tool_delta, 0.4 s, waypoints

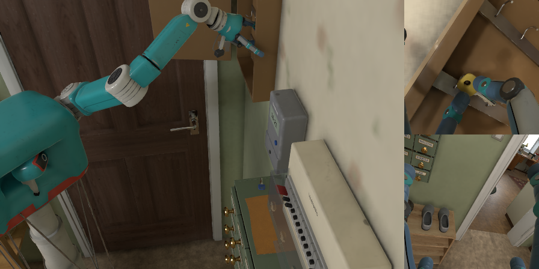R -608 895 391, 97 17 -15, -20 34 -92, 126, tips 0 -73 123, 72 0 123, 0 72 123, -72 0 123. L 135 536 1071, 81 55 19, -57 82 4, 9, tips 0 11 124, 79 0 120, 0 -12 124, -85 0 118. Camera 924, -3 65 76, 100 5 0

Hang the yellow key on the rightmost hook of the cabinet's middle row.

R500500500 L500500505500500500491t500493496i500500500m500510495r498500499
